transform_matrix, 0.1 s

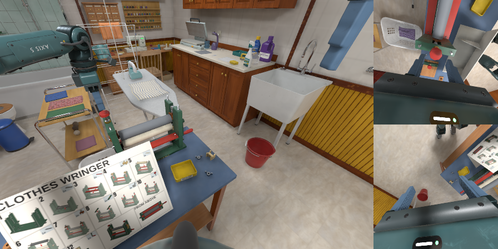R 325 -261 572, 0 0 -100, 0 100 0, 110. L 592 317 352, 0 2 -100, -85 -53 -1, 53. Base. Camera 116 -1 625, 79 -1 -62, -1 -100 0
right matrix: -1.000 0.002 0.000 0.325 0.002 1.000 0.000 -0.261 0.000 0.000 -1.000 0.572; gripper: 0.110
left matrix: 0.533 -0.846 -0.001 0.592 -0.846 -0.533 0.018 0.317 -0.016 -0.009 -1.000 0.352; gripper: 0.053
base: 0.000 0.000 0.000

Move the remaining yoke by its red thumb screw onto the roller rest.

left matrix: 0.533 -0.846 -0.001 0.592 -0.846 -0.533 0.010 0.317 -0.009 -0.004 -1.000 0.341
